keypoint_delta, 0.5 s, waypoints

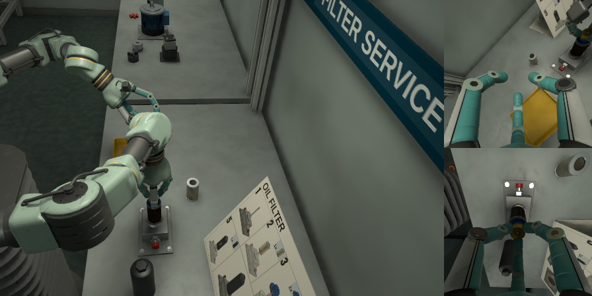R -113 768 606, -1 100 0, 95 1 -33, 20, tips 0 -18 146, 16 8 145, -15 9 145. L -154 676 822, 75 64 -15, -19 0 -98, 41, tips 0 29 146, 25 -15 146, -25 -15 146. Base. Camera 931, 7 68 73, 100 -10 0

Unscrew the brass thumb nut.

R500498500521500468481500529t500515493i483487489m518489489 L500500500499500495500500504i500500500m500500500
